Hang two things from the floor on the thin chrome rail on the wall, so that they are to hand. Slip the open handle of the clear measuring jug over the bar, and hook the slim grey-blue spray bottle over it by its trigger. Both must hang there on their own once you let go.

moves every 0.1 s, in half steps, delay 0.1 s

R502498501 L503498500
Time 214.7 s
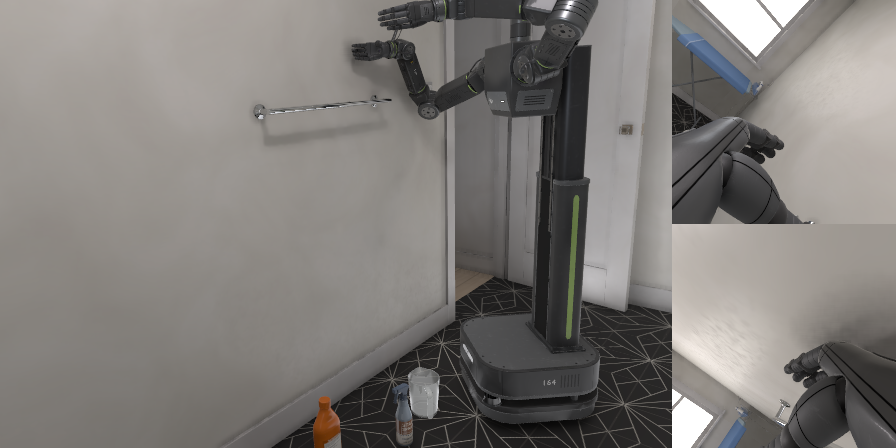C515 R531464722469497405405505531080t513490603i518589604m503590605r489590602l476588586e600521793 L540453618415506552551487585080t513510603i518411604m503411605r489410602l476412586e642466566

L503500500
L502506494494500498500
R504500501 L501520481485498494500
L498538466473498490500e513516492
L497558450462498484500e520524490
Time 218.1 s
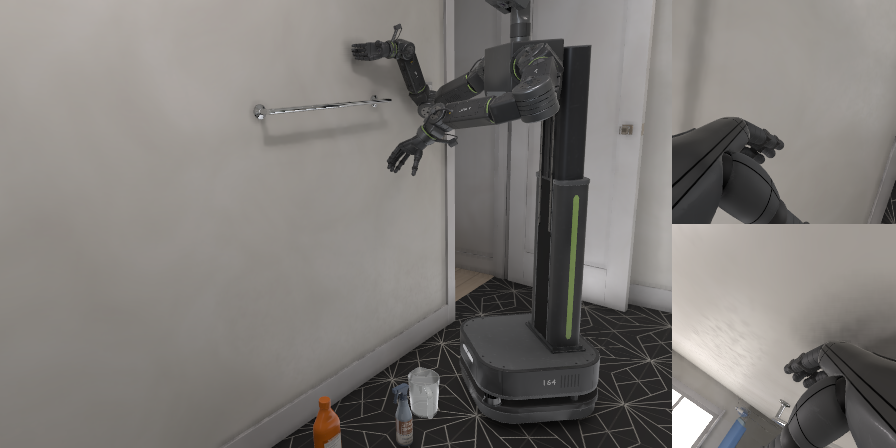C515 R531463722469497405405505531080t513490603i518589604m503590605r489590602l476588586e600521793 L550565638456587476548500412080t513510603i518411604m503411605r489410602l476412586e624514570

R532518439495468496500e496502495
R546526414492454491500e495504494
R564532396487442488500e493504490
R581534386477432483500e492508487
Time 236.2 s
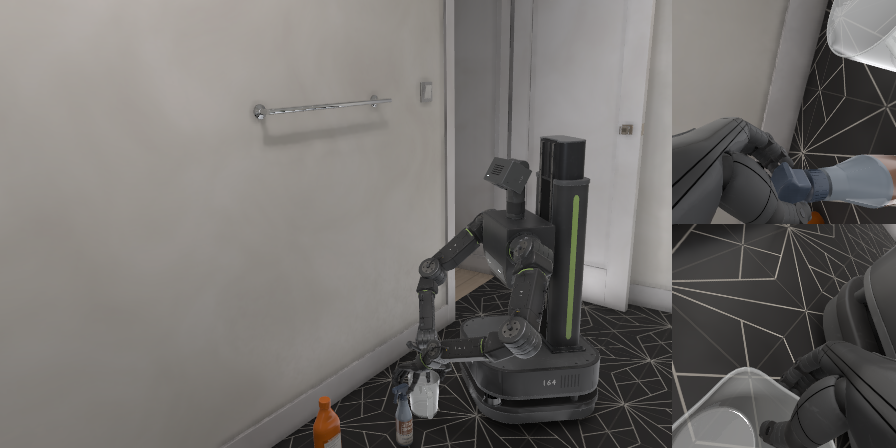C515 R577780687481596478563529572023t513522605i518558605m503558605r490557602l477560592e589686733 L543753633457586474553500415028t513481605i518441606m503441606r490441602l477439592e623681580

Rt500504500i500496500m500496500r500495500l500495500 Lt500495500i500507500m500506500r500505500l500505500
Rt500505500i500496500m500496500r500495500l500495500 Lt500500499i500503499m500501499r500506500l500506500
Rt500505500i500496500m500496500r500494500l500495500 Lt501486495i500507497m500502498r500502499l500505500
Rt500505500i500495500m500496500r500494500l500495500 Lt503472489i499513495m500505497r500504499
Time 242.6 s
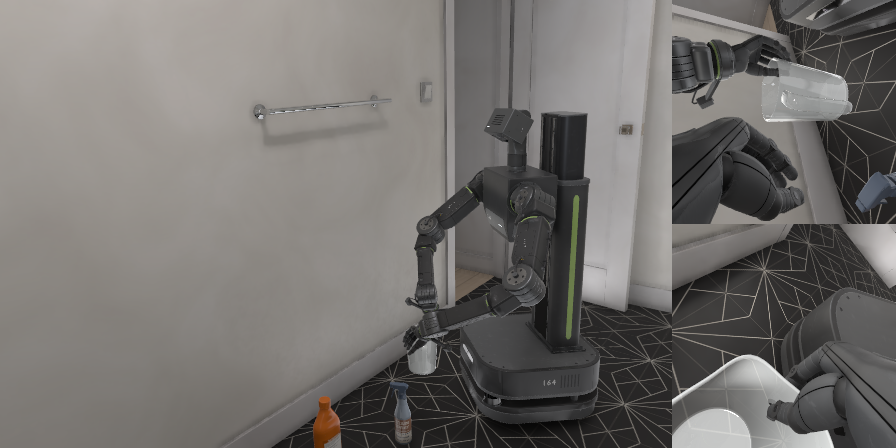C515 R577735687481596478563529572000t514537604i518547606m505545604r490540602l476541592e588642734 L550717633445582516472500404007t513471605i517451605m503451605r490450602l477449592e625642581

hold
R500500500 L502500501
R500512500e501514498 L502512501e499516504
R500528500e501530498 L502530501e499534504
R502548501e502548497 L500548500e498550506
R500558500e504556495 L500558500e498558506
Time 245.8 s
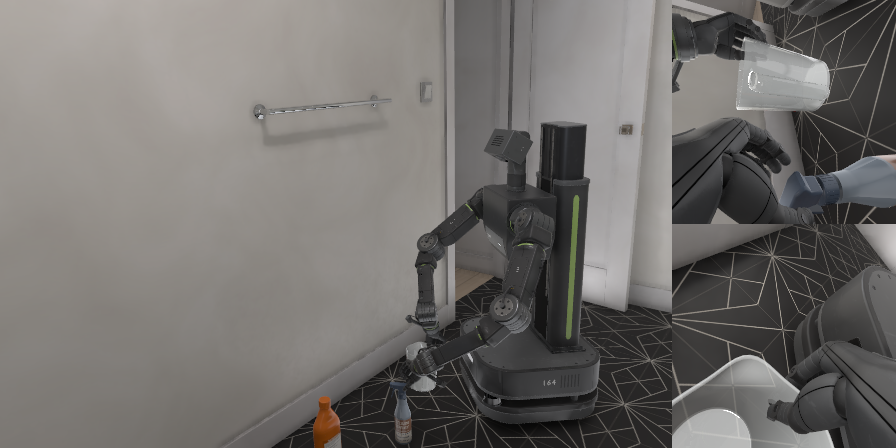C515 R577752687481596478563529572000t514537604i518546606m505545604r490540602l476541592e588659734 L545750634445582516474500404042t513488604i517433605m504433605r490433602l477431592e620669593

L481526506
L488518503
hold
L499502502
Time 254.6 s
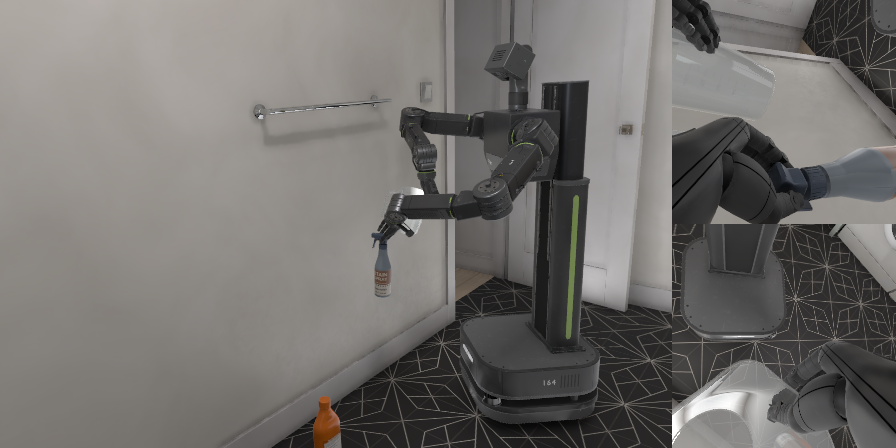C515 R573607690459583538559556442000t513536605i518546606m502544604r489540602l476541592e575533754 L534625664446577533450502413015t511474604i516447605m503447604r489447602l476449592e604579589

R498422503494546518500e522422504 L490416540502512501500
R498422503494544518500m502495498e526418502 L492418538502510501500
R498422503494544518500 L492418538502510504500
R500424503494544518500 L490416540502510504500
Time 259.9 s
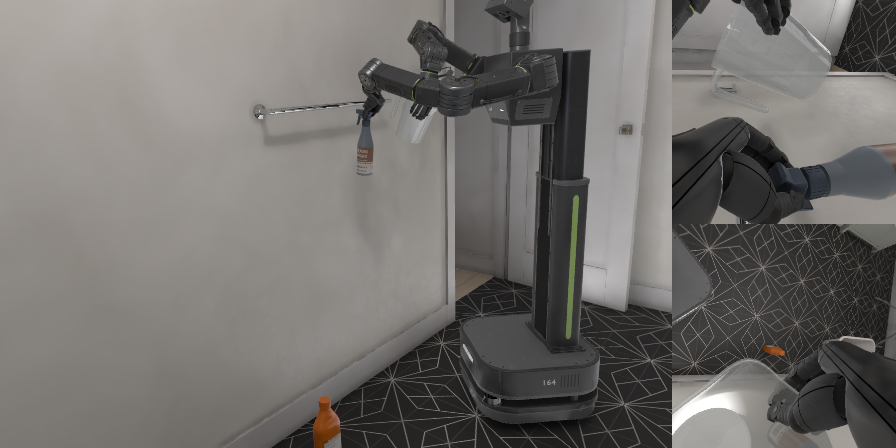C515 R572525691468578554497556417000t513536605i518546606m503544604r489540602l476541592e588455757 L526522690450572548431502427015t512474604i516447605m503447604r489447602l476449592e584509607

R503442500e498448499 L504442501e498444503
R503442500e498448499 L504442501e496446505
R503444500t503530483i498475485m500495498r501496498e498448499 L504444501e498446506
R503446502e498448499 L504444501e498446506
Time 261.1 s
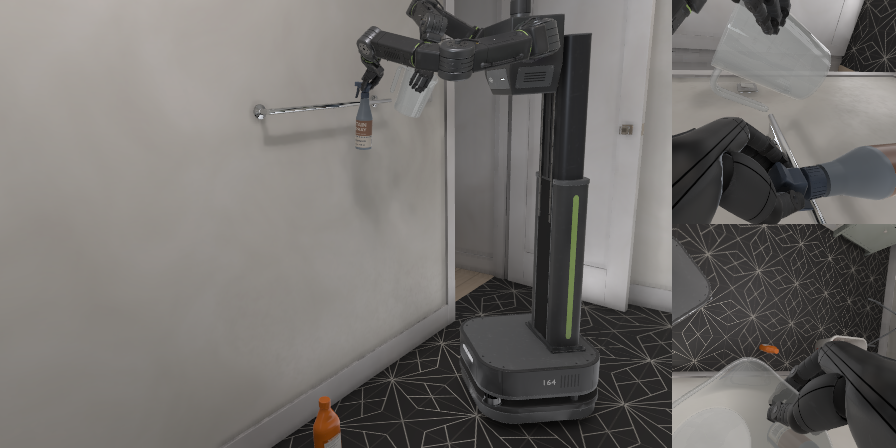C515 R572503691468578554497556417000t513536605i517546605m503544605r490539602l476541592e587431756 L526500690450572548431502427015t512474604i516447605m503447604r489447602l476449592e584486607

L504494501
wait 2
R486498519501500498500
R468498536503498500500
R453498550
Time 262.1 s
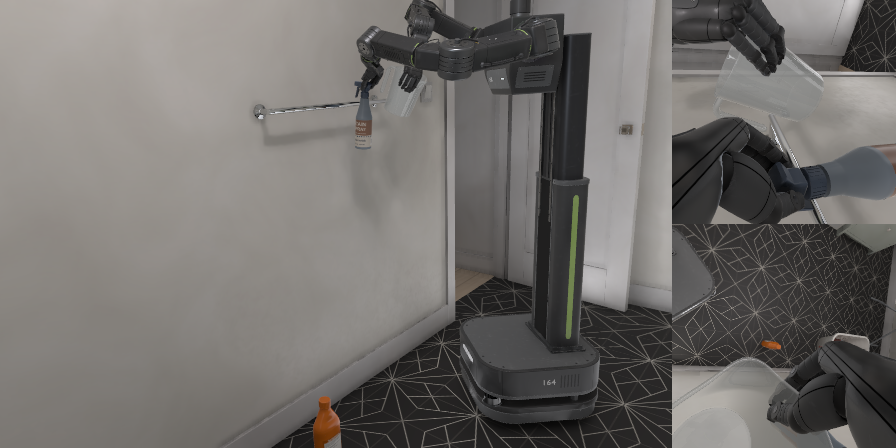C515 R562504701468577554499557418000t513536605i517546605m503544605r490539602l476541592e587436767 L526500690450572548431502427015t512474604i516447605m503447604r489447602l476449592e584485606

R466546537e491528518
R471558529505500504500e487528508
R477564525505500506500e484530501
R478566523508500509500e483528493
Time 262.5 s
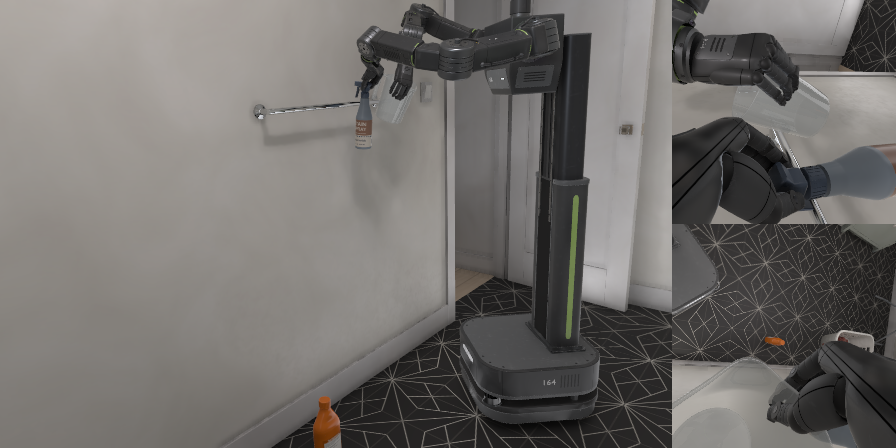C515 R556510707468577555499558419000t513536605i517546605m503544605r490539602l476541592e586439769 L526500690450572548431501427015t512474604i516447605m503447604r489447602l476449592e584485606

R481568523510500510500e483528490
R482568521512500511500e482528484
R483566520511498513500e482528484 L504496501500500500500
R487554515509498512500e483526485
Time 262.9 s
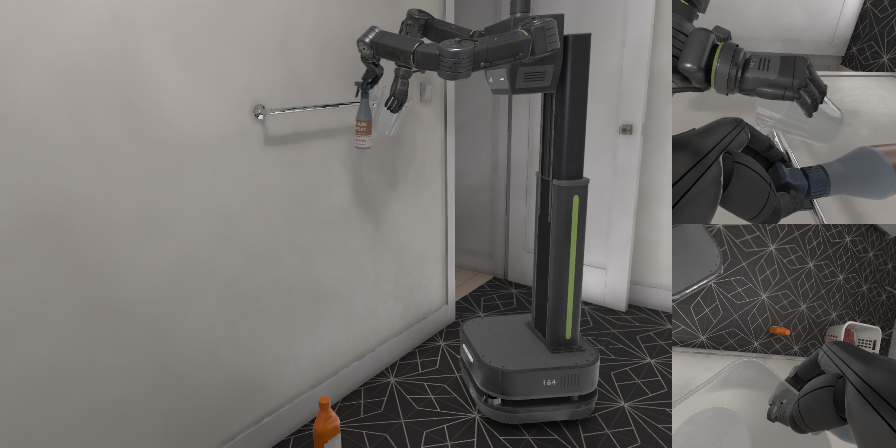C515 R552522711464573559496562422000t513536605i517546605m503544605r490539602l476541592e584443768 L526500690450572548431501427015t512474604i516447605m503447604r489447602l476449592e584485606

R491542513507500508500e487522488
R493534510505500506500e490518490
R494528508504500505500e492516491
R498518506
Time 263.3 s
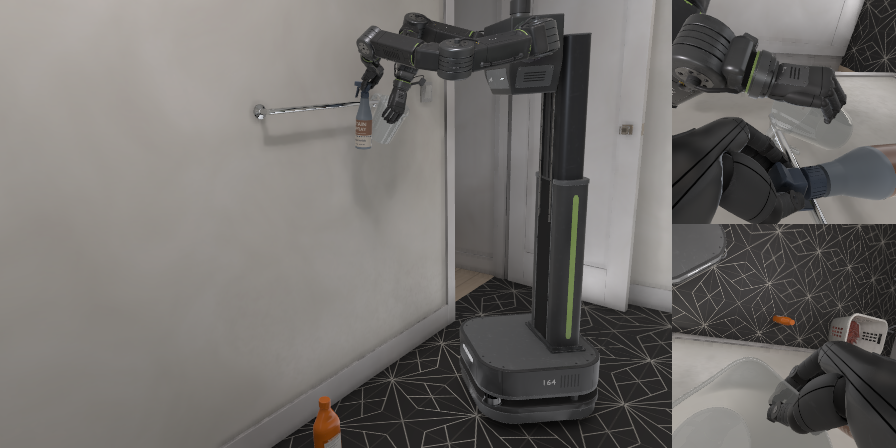C515 R549531713461568562493565424000t513536605i517546605m503544605r490539602l476541592e581448765 L526500690451572548431502427015t512474604i516447605m503447604r489447602l476449592e584485607

Lt501464480m501511495
R503500502502500501500
hold
hold
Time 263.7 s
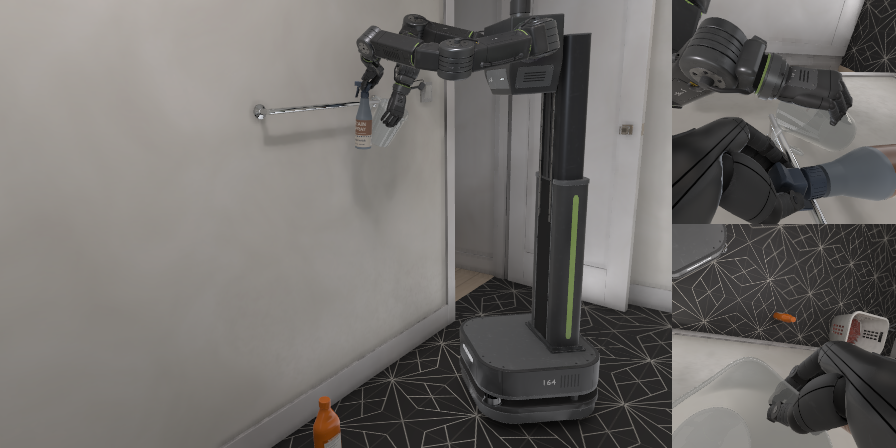C515 R548533714460567562493565425000t513536605i517546605m503544605r490539602l476541592e581448765 L526500690451572548431502427015t511474604i516447605m504447604r489447602l476449592e584485607

hold
R503498500t500516493i499486494m501498499r500499499
Rt500499500i500499500m500499500r500499500
Ri501501500m500501500r500501500l500501500
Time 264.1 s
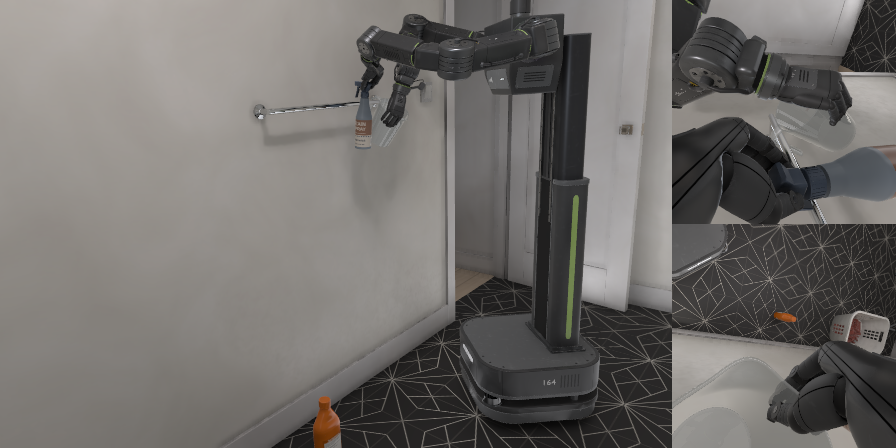C515 R548532714460567562493566425000t513536605i516546605m503544605r490539602l476541592e581448765 L526500690451572548431502427015t511474604i516447605m504447604r489447602l476449592e584485607

Rt500499500i501501500m500502500r500503500l500502500
Rt500499500i500502500m500503500r500504500l500503500
Rt500498500i500502500m500503500r500504500l500504500
Rt500491499i501508499m500508500r500510500l500510500
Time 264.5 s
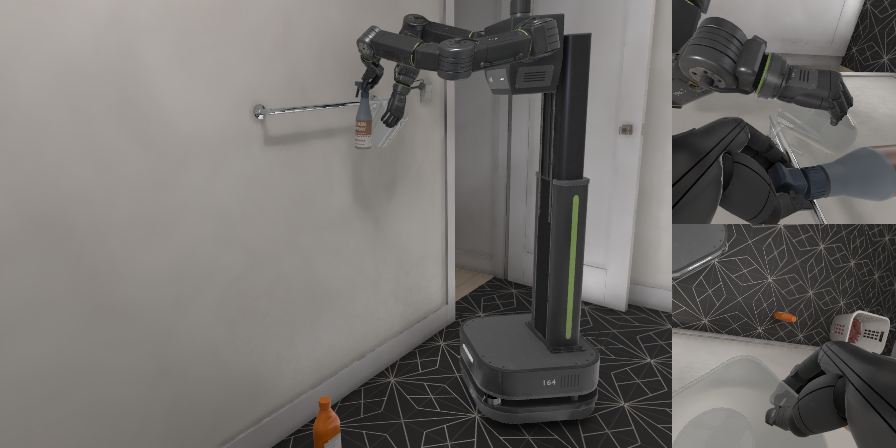C515 R548532714460567563493566425002t513533605i517549606m503546605r490541602l476543592e581448765 L526500690451572548431502427015t511474604i516447605m504447604r489447602l476449592e584485607

Rt500487499i501512499m500513500r500514500l500517500
Rt500487500i500511500m500513501r500516501l500515500 Lt503464480
Ri500506500r500512501l500510500
Rm500503500l501505500
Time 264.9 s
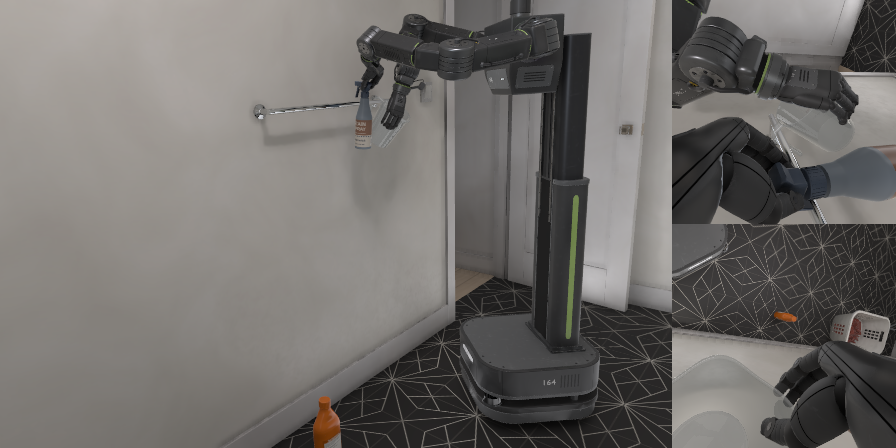C515 R548532714460567563493566425025t513521604i518559605m503558605r490555602l476559592e581448765 L526500690451572548431502427015t511474604i516447605m504447604r489447602l476449592e584485607

hold
hold
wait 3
L495498506499500502500
L484498518499502504500
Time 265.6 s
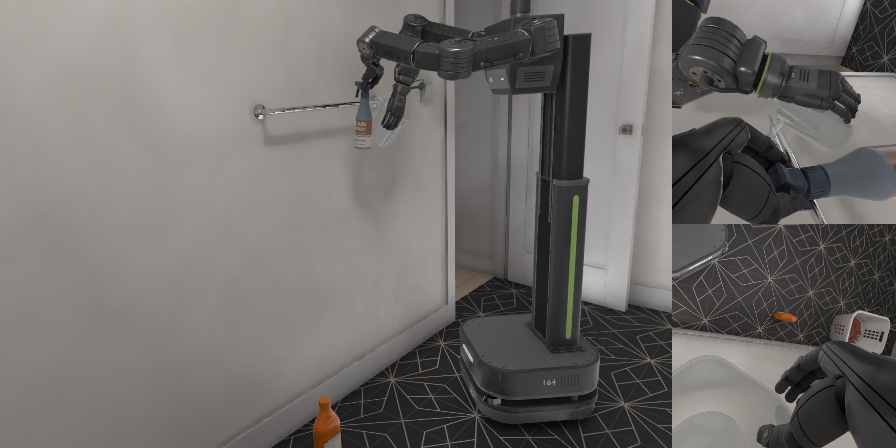C515 R548532714460567563493566425031t513517605i517561605m503561605r490562603l477564592e581448765 L526500690451572548431502427015t511474604i516447605m504447604r489447602l476449592e584485607

L471498529498504506500
L466498537498506506500
R507492498 L462500539498506506500
R513480489 L466504537500504507500
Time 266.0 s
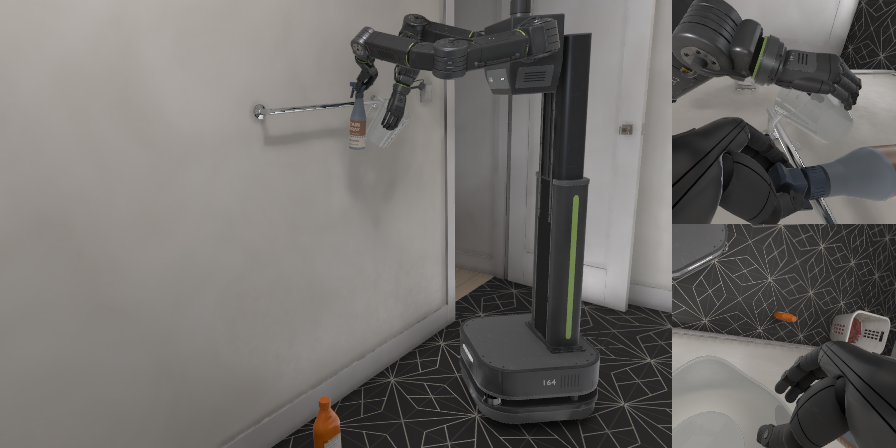C515 R548532714460567563493566425031t513517605i517561605m503561605r490562603l477564592e581448765 L521500695450572549429499429015t511474604i516447605m504447604r489447602l476449592e581484612

R525464476 L474508528500504507500
R534446463 L485512517502502507500
R544436450 L494514508504500505500
R554436440 L499516502504500505500
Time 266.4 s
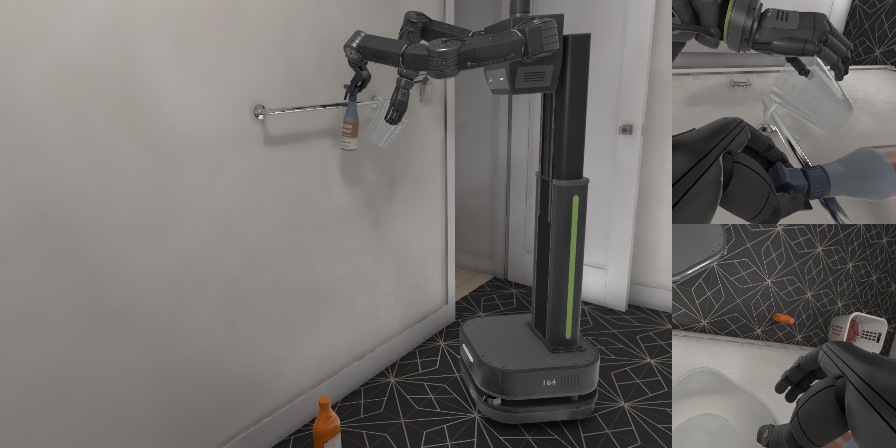C515 R552526710459567563492566425031t513517605i517561605m503561605r490562603l477564592e581445763 L516502700449570550428497431015t511474604i516447605m504447604r489447602l476449592e579483620

R564448430e504464444 L502516501504500505500
R574468426 L502518501
R581486423 L502516501
R585496421 L502518501503498502500
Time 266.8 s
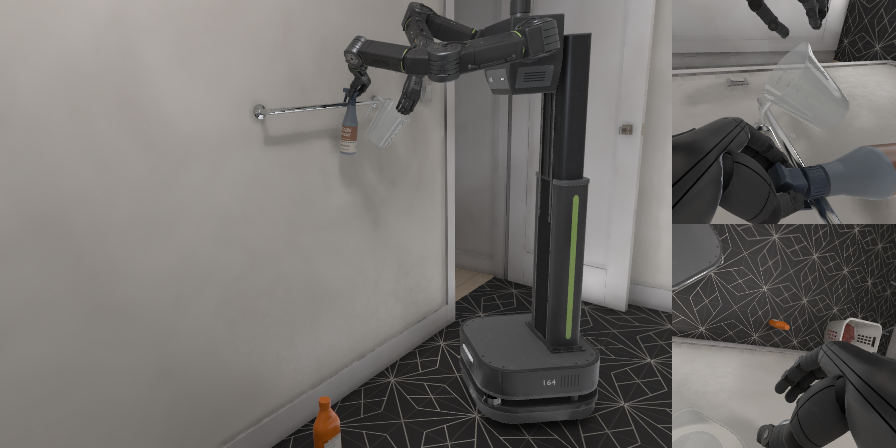C515 R562519698459567563492566425031t513517605i517561605m503561605r490562603l477564592e582439755 L515505700448568551428497431015t511474604i516447605m504447604r489447602l476449592e579486621

R572498436 L502514501t504464480
R548500461
L504502501500500503500
hold
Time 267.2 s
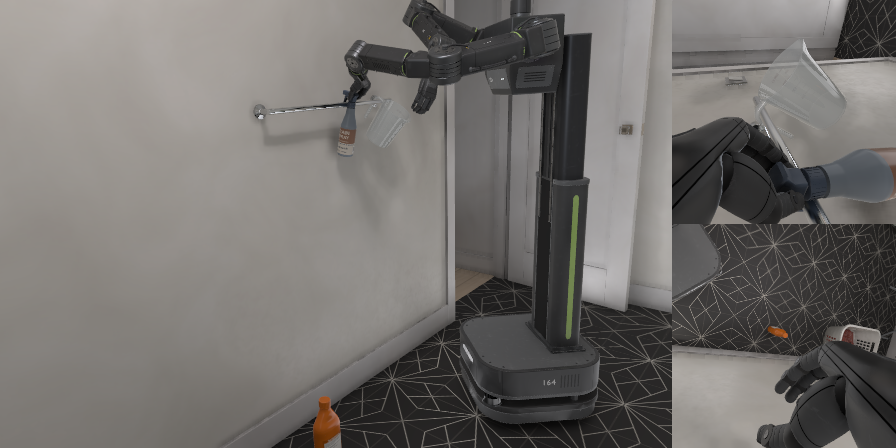C515 R572518689459566563492566425031t513517605i517561605m503561605r490562603l477564592e582438743 L515507700447567552428497430015t512474604i516447605m504447604r489447602l476449592e579488620

hold
Lm500511495r500504499
L502500501t502471487i501518493m500508496r500503499
Lt500490497i501506498m500503499r500501500
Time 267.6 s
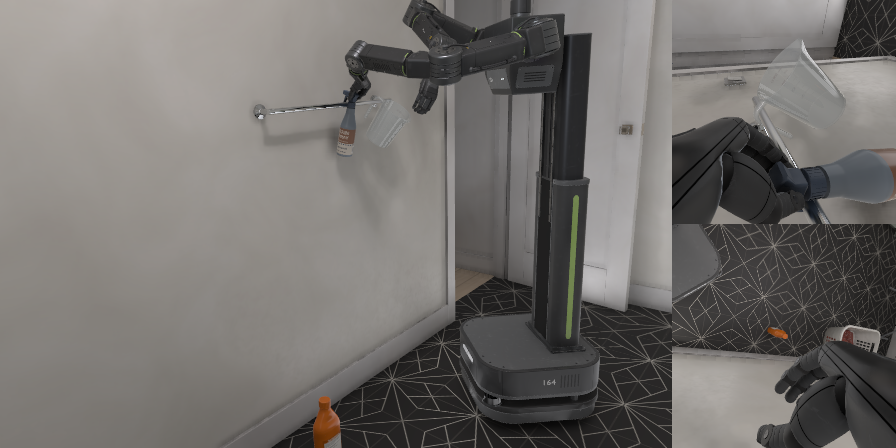C515 R573519688460567563492566425031t513517605i517561605m503561605r490562603l477564592e582438743 L515508700446567552428496430015t512474604i516447605m503447604r489447602l476449592e580488620

R502498501 Lt500501500i499500500m501500500r500499500l500499500
Lt500501500i499499500m500499500r500499500l500498500
Lt500501500i499498500m500498500r500498500l500497500
Lt500501500i500498500m500497500r500497500l500497500
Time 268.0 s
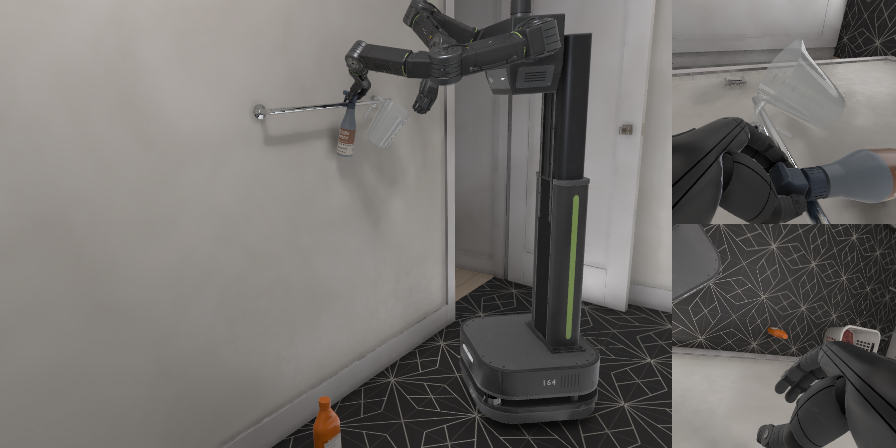C515 R573518688460567563493566425031t513517605i517561605m503561605r490562603l477564592e582438743 L515508700446567552428496430019t512477604i516445605m504445604r489446602l476448592e579488620

Lt500506500i500494500m500494501r500494500l500493500
Lt500512500i500489500m500489501r500489500l500487500
L504498501t500513500i501487500m500487500r501488500l501487500
Li501492500m500492500r501490500l501490499
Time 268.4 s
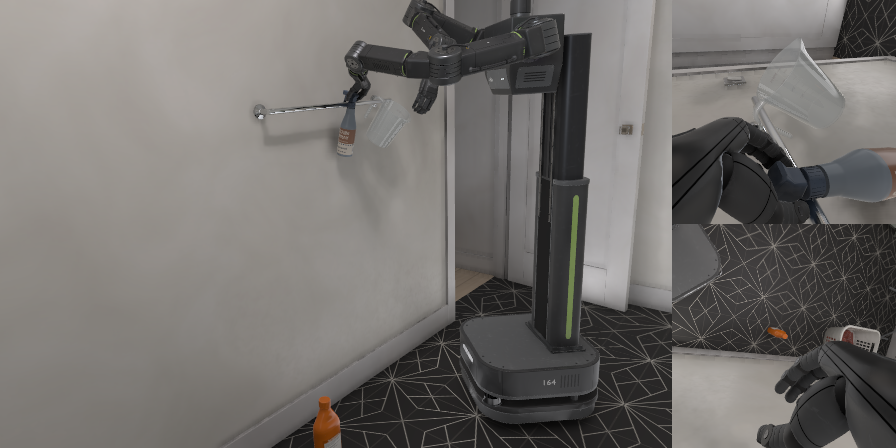C515 R572518688460567563492566425031t513517605i517561605m503561605r490562603l477564592e582438743 L515508700446567552428496430036t512485604i516436605m504436605r489437602l476437592e579488620

Lm500496500l500493499
Lr500498500
Ll500498500
hold
hold
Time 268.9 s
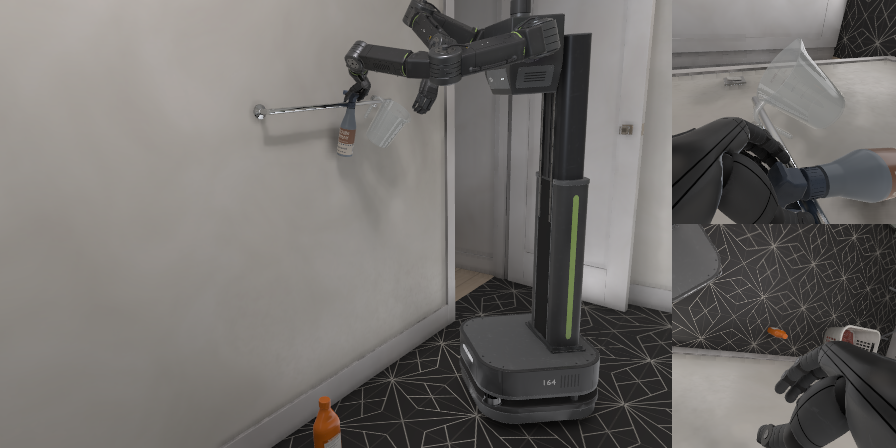C515 R573518688460567563492566425031t513517605i517561605m503561605r490562603l477564592e582438743 L515508700446567552428496430048t512491604i517431605m504430605r489430602l477428592e579488620

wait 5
L504496501
L512488494
L522476484
L532458474
L540444465
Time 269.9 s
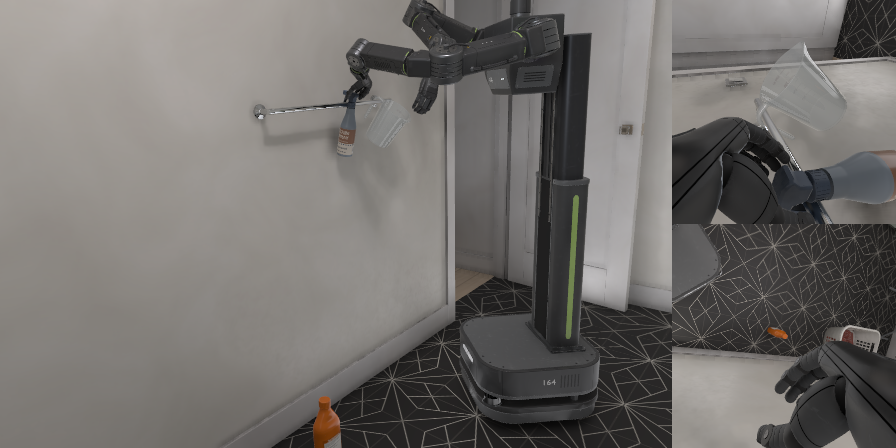C515 R572518689460567563493566425031t513517605i517561605m503561605r490562603l477564592e582438743 L517506699446567552429496430048t512491604i517431605m504430605r489430602l477428592e580488618

L550438455
L559440447
L569458439
L577476432
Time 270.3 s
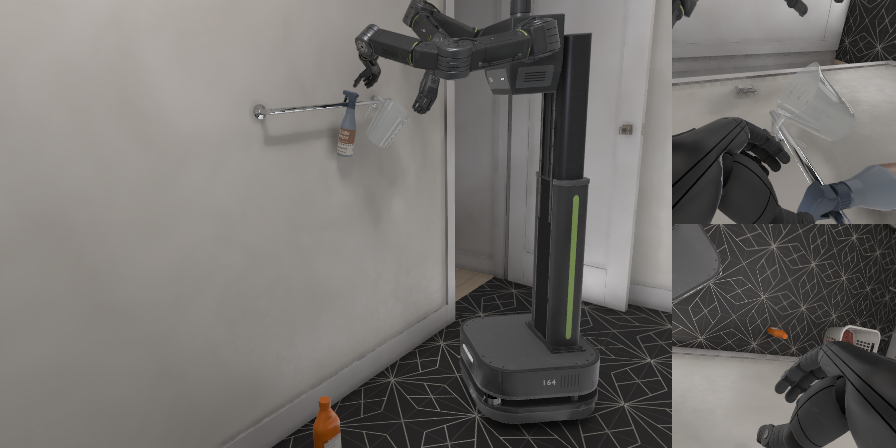C515 R573518688460567563493566425031t513517605i517561605m503561605r490562603l477564592e582438743 L525496691446566551429496430048t512491604i517431605m504430605r489430602l477428592e583485609

L580492428500502497500
L579498429
L558500451
L533500475
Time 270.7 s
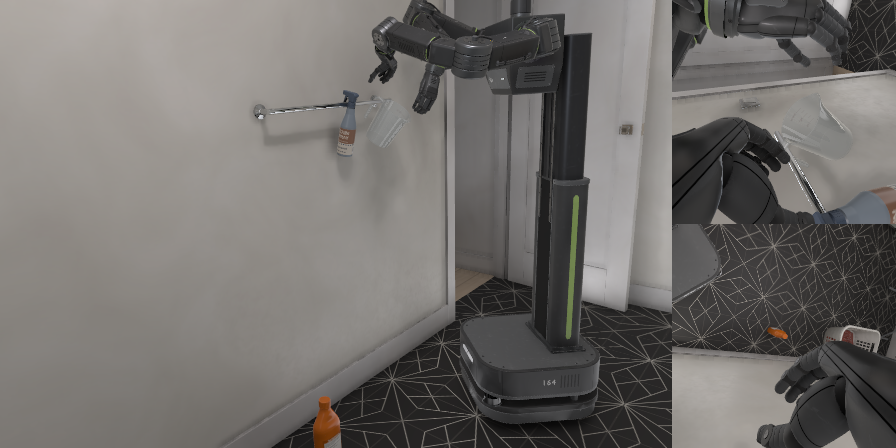C515 R573518688460567563493566425031t513517605i517561605m503561605r490562603l477564592e582438743 L537494679446567552429496430048t512491604i517431605m504430605r489430602l477428592e591485594

hold
hold
hold
L503498502
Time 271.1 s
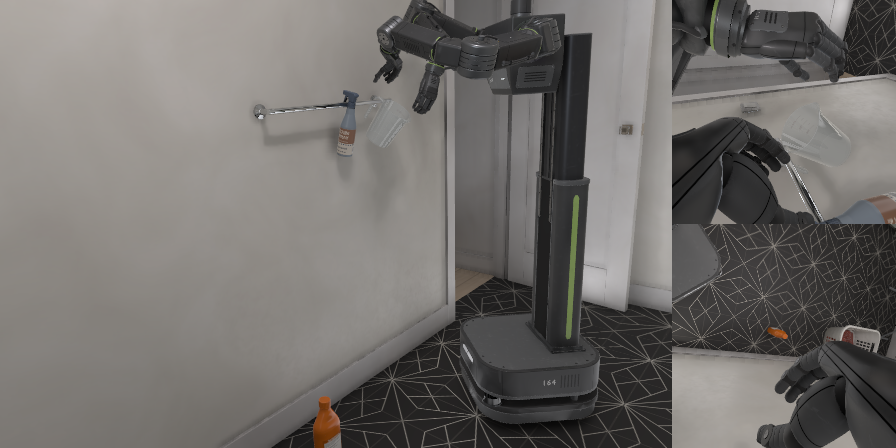C515 R572518688460567563493566425031t513517605i517561605m503561605r490562603l477564592e582438743 L539494677447567552428497430048t512491604i517431605m504430605r489430602l477428592e594486591

hold
hold
hold
hold
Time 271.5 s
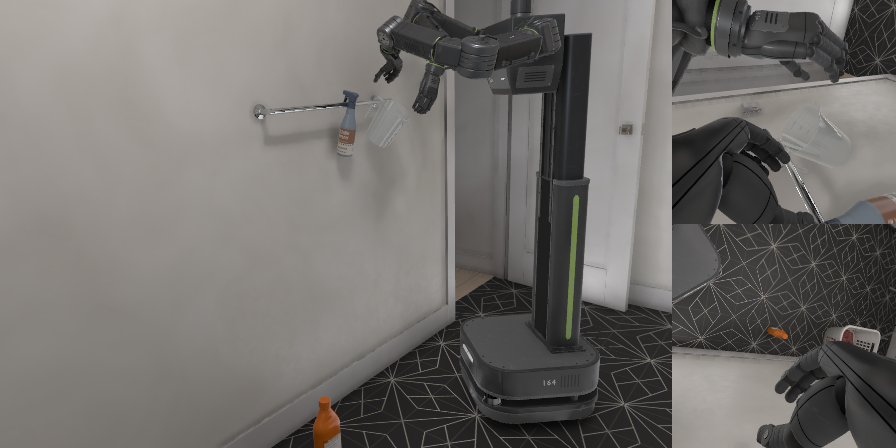C515 R573518688460567563492566425031t513517605i517561605m503561605r490562603l477564592e582438743 L540494677447567552428497431048t512491604i517431605m504430605r489430602l477428592e594486590

hold
hold
hold
hold
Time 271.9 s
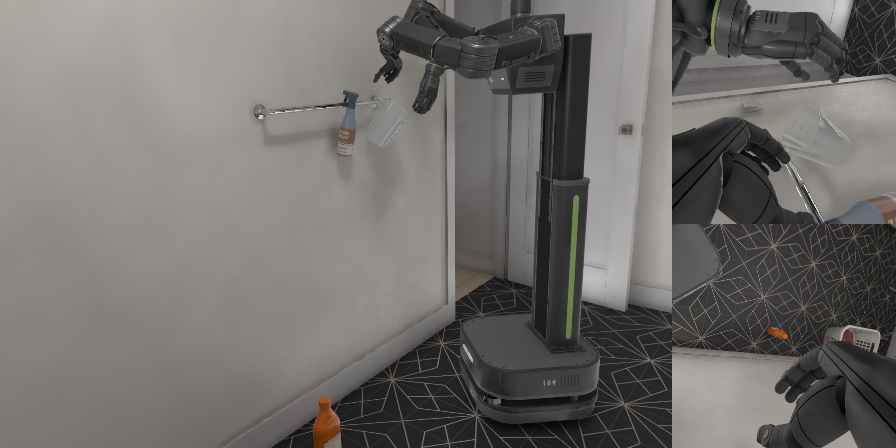C515 R573518688460567563493566425031t513517605i517561605m503561605r490562603l477564592e582438743 L539494677447567552428497431048t512491604i517431605m504430605r489430602l477428592e594486591

hold
hold
hold
hold
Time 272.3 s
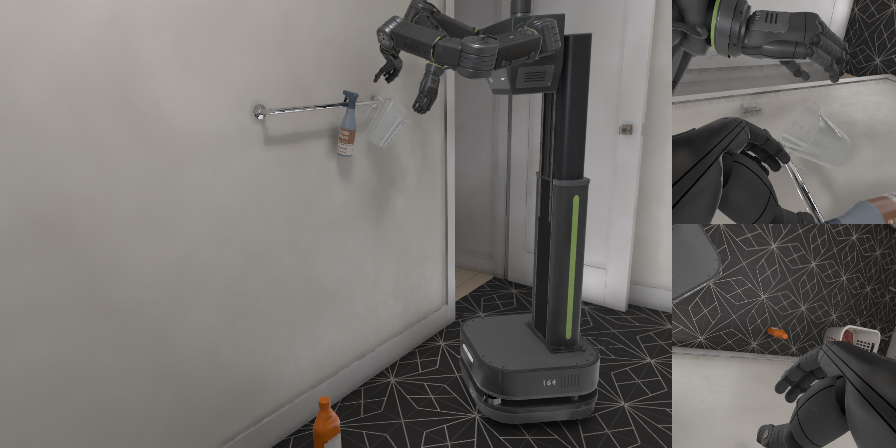C515 R573518688460567563492566425031t513517605i517561605m503561605r490562603l477564592e582438743 L539494677447567552428497431048t512491604i517431605m504430605r489430602l477428592e594486591

done
